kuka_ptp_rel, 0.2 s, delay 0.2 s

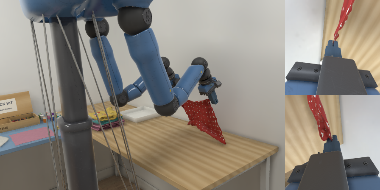R joints -25 19 100 -7 -92 -77, 590 -8 1035, 46 8 -88, 87 15 47, 3. L joints 3 7 118 -3 -96 -85, 546 253 1036, 46 8 -88, -87 -15 -47, 2. Torso joints 777. Base. Camera -304 -1041 1368, 42 88 -20, 89 -44 -7

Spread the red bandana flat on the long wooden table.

R: PTP_REL {A1 -0.55, A2 -2.77, A3 0.66, A4 0.02, A5 0.64, A6 0.67}
R: GRIP(5.4)
L: PTP_REL {A1 -0.37, A2 -3.04, A3 0.19, A4 -0.10, A5 1.38, A6 0.40}
L: GRIP(2.0)
